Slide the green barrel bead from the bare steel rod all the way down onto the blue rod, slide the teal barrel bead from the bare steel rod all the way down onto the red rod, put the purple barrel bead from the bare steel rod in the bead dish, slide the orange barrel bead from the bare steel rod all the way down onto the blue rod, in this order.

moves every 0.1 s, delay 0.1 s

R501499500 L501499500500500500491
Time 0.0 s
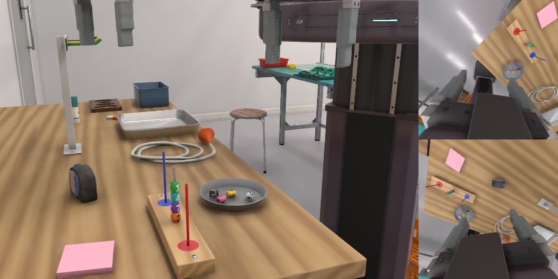C516 R451509442501600500419501559094e496408472 L532514396501600500420500559093e572404419

L498502501498503503500
L493507503496508508491
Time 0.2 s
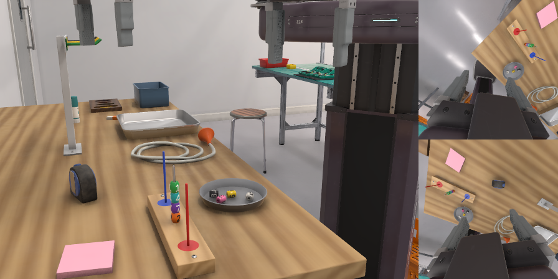C516 R451509442501600500419501559094e496408472 L531515396498600499422499562076e572404419

L484515507493511512500
L475523510491512515491
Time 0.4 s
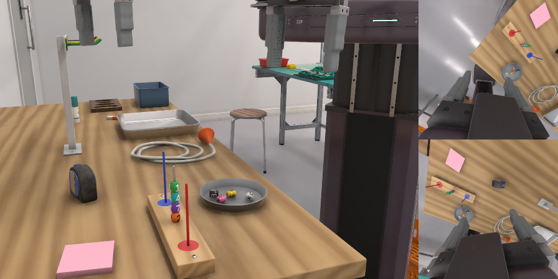C516 R451509442501600500419501559094e496408472 L527519398488599494428496569067e571405420

R502499501 L472525511492511515500
L474523509493509513500
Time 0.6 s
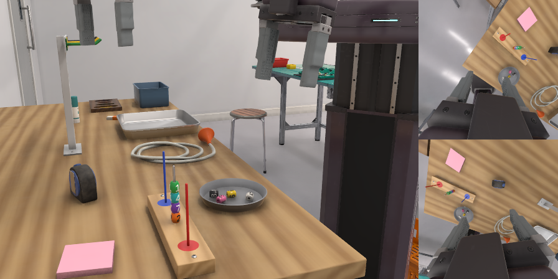C516 R451509443501600500419501559094e496408472 L522524400480598491432493573067e568409421

Re500499500 L476521508494508512500e489521504
L478519508494507511491
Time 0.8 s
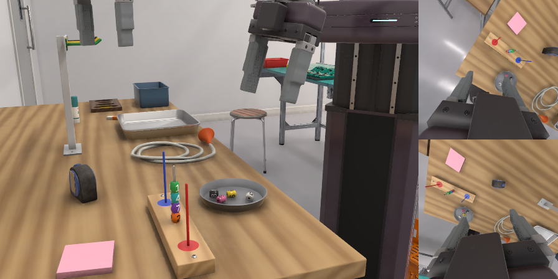C516 R451509442501600500419501559094e496407472 L517529401471595488438491578067e565413422

L479519509494507511500
L479518509495507511500
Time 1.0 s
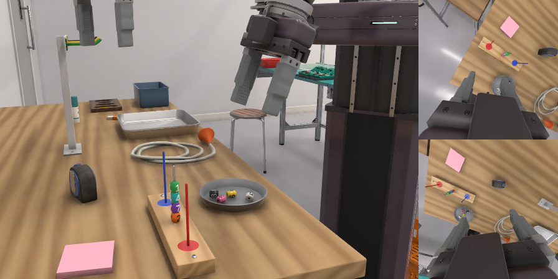C516 R451509442501600500419501559094e496407472 L511534403462591485443490582058e562418422

L480519510495507511491
R501499500 L483517507495506509500
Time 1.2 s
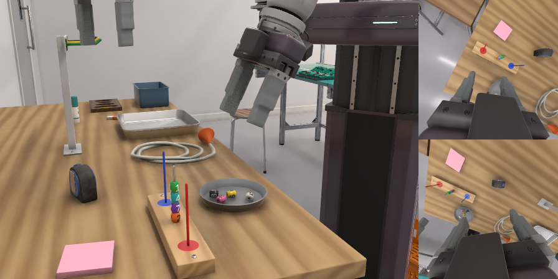C516 R451509443501600500419501559094e496407472 L507538405455588484448489585049e559422423

L485514505496505507500
L487512504496504506500
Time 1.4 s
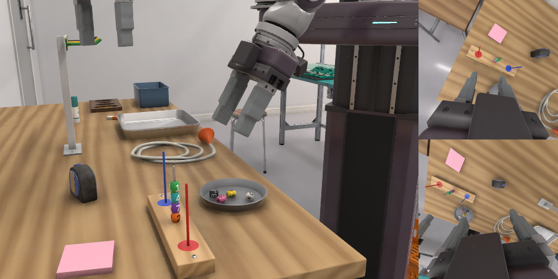C516 R451509442501600500419501559094e496407472 L504541406451586483451489586049e557426423

L488513505496504506500
L486514505496505507491
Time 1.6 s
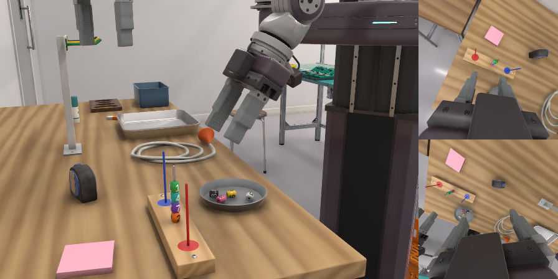C516 R451509442501600500419501559094e496407472 L500544407446583482455490589040e555430424

L478521504495507506500
L470530502493508505500
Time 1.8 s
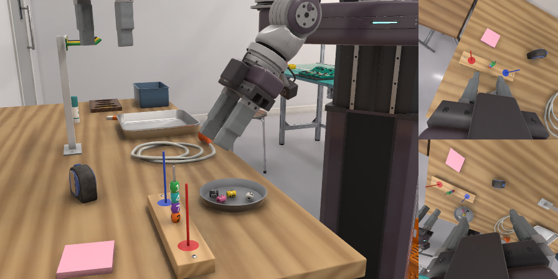C516 R451509443501600500419501559094e496407472 L497548407443580482459491591040e552436424

L467534499492509503500
L469532496492509500500
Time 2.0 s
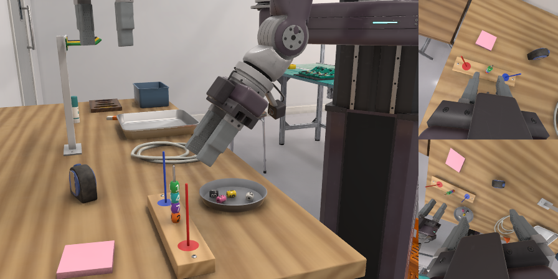C516 R451509442501600500419501559094e496407472 L489556407440578482465495593040e548445425

L477524495495506499500
L486515496498502500500
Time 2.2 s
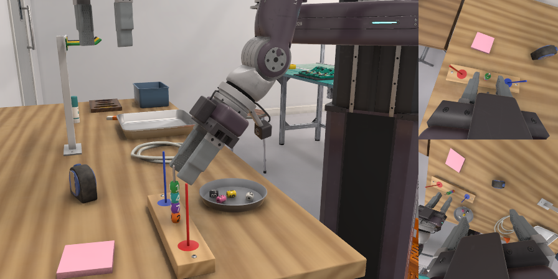C516 R451509442501600500419501559094e496407472 L483562406440578481470500595040e545453424

L494507498
hold
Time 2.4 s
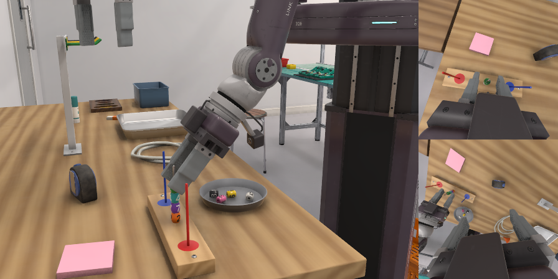C516 R451509442501600500419501559094e496407472 L482564406440578481470500595040e545455424

hold
hold
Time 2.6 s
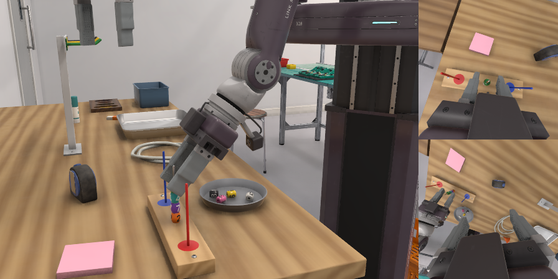C516 R451509442501600500419501559094e496407472 L482564406440578481470500595040e545455424

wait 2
L501498500
hold
